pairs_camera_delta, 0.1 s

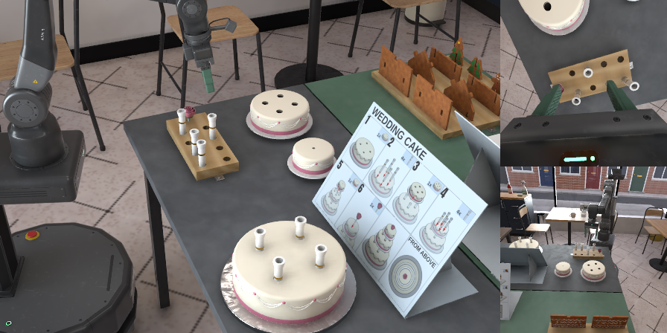R -113 -231 1859, 14 77 62, 19 60 -78, 76. Base. Camera 1913, 0 -80 -60

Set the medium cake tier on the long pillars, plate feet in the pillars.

position x=+38 y=+3 z=+8 rotation rx=+0.5 ry=+6.9 rz=+5.8 grip=+24 | base forward=+0 left=+0 turn_left=+0.0
